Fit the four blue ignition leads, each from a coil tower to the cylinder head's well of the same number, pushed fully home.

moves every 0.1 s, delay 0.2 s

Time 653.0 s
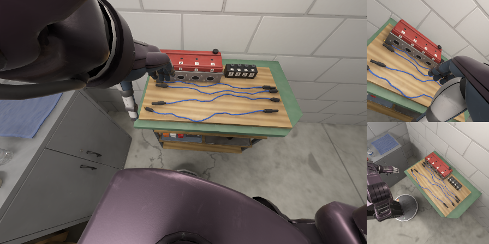C562 R481542286500600500529500596081t513490603i518589604m503590605r489590602l476588586e540477260 E517562

hold
R499497500
R499490500e500491500
R500482500e500482500
R500476500e500476500
R499475500e500477500
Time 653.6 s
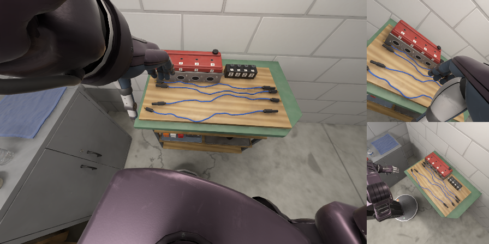C562 R481541286500600500529500596081t513490603i518589604m503590605r489590602l476588586e540478260 E517562

R499477500e500477500
R499485500e499481501
hold
hold
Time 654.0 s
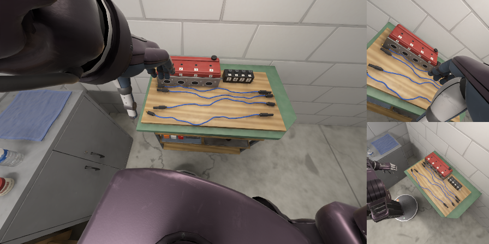C562 R481541286500600500529500596081t513490603i518589604m503590605r489590602l476588586e540478260 E517562

hold
hold
hold
B500500502
B500499510
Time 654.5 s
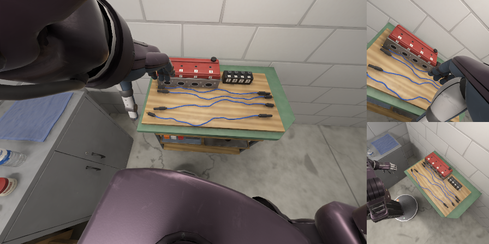C562 R481542286500600500529500596081t513490603i518589604m503590605r489590602l476588586e539477260 E517562

B501497523
B502495538
B503493551
R501500501 B503492561
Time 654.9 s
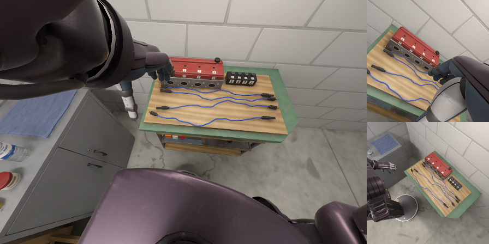C562 R481542286500600500529500596081t513490603i518589604m503590605r489590602l476588586e540477259 E517562

B503491569
B503490575
B504490577
B504490576
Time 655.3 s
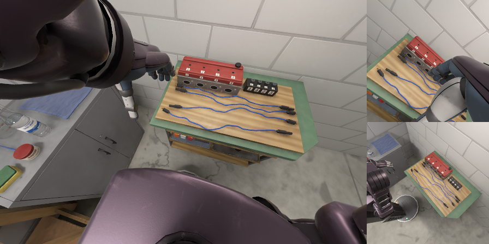C562 R482542286500600500529500596081t513490603i518589604m503590605r489590602l476588586e540477259 E517562

B504491572
B503492567
B503493559
B502494548
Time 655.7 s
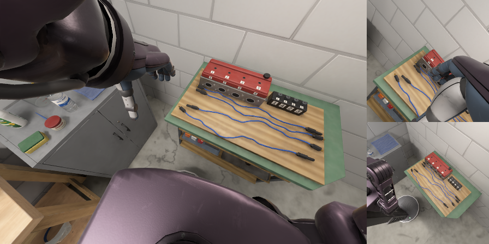C562 R481542286500600500529500596081t513490603i518589604m503590605r489590602l476588586e540477259 E517562

B502495535
B501497521
hold
hold
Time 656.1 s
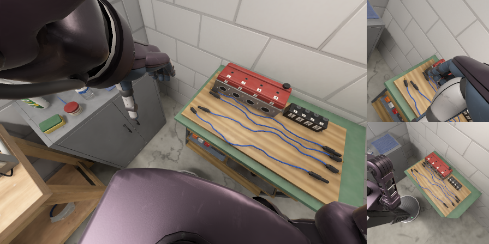C562 R482542286500600500529500596081t513490603i518589604m503590605r489590602l476588586e540477259 E517562

hold
hold
hold
hold
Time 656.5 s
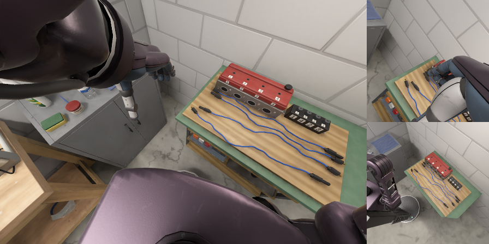C562 R482542286500600500529500596081t513490603i518589604m503590605r489590602l476588586e540477260 E517562

E497499
E493499
E492498
hold
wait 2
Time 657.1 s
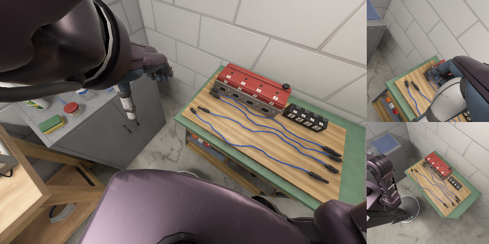C561 R480542286500600500527500596081t513490603i518589604m503590605r489590602l476588586e539477261 E516562

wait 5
Ri501500500r500493501l500499501
Rm501500500r500468497l501483506
Ri502500500m502500500r501447475l505456499
Rr502454458l506447476
